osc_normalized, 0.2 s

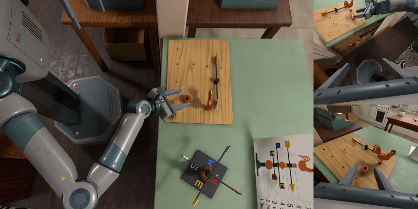R 686 -269 904, 73 26 -63, 34 -94 0, 62. L 358 58 1129, 7 -43 -90, -64 -71 29, 128. Base. Camera 571 -558 1780, -1 30 -95, 99 -15 -6

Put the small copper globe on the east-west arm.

[0.046, 0.013, -0.097, 0.000, 0.000, 0.000, 0.03, 0.000, 0.000, 0.000, 0.000, 0.000, 0.000, -1.00, 0.000, 0.000, 0.000]
